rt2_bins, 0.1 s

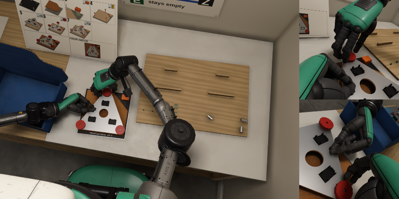R 486 -14 55, 0 0 -100, -33 94 0, 41, tips 15 18 125, 23 75 125, 6 75 125, -10 40 66, -21 39 59. L 401 36 43, -19 -77 -61, -97 24 -1, 0, tips 16 -50 122, 17 -56 127, 6 -45 63, -10 -43 56, -22 -42 51. Base. Camera 124 -239 1146, 30 4 -95, 12 -99 0

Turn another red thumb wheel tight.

0 128 128 127 128 129 144 170 128 130 128 128 126 128 128 126 128 128 128 128 128 128 128 128 128 128 128 128 128 255 128 128 128 128 128 128 128 128 128 128 128 128 128 128 128 128 128 128
